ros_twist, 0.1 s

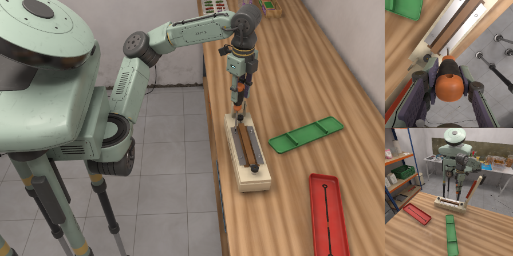R 614 191 242, 0 0 -100, -74 -68 0, 31. Base. Camera 438 -662 889, 2 73 -68, 100 -4 -1

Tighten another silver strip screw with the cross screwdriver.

twist: {linear: {x: 0.006, y: 0.006, z: 0.027}, angular: {x: 0.00, y: 0.00, z: 0.39}}
gripper: {position: 0.022}
cmd_vel: {linear: {x: 0.000, y: 0.000}, angular: {z: 0.00}}
